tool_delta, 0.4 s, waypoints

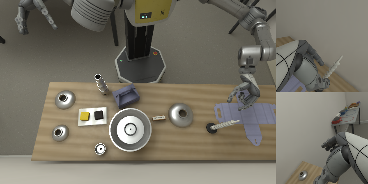R -384 472 454, 18 58 -79, -98 1 -22, 104, tips 9 -10 133, 25 112 135, 7 113 135, -11 113 131. L 476 637 193, -57 54 -62, -75 -3 66, 24, tips 14 -20 134, 17 -75 135, 7 -47 79, -11 -44 71. Camera 845, 3 93 36, 100 -4 0

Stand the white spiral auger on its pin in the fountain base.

R500500500500500500500 L459457511505502500501t501499500i500495501m500500501r500500500
